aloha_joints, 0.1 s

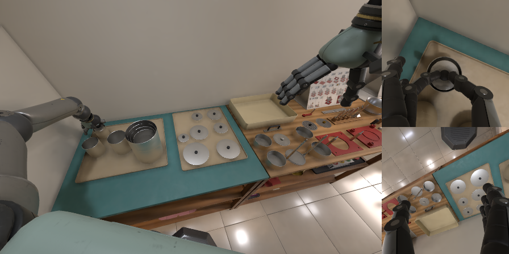R joints 159 29 -134 101 -82 54 52, 471 -237 549, 0 0 -100, 0 100 0, 126, tips 0 -75 145, 23 74 147, 0 74 147, -23 74 147. L joints 80 60 -113 48 -38 -2 -141, 614 724 101, 35 35 -87, 68 -73 -2, 12, tips 0 14 144, 23 -77 146, 0 -16 146, -23 -77 146. Torso joints 886. Base. Camera 133 17 752, 66 12 -74, 18 -98 0
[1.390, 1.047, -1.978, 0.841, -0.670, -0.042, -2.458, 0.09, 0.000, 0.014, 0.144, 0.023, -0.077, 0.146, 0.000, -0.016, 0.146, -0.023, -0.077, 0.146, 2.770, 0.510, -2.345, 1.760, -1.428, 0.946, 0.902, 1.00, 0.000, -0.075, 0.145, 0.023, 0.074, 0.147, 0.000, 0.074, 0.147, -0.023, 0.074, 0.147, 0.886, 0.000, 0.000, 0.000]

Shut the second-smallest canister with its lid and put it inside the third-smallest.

[1.343, 1.024, -1.976, 0.805, -0.631, -0.031, -2.446, 0.00, 0.000, -0.011, 0.130, 0.023, -0.077, 0.146, 0.000, 0.023, 0.122, -0.023, -0.077, 0.145, 2.770, 0.510, -2.345, 1.760, -1.428, 0.946, 0.902, 1.00, 0.000, -0.075, 0.145, 0.023, 0.074, 0.147, 0.000, 0.074, 0.147, -0.023, 0.074, 0.147, 0.886, 0.000, 0.000, 0.000]
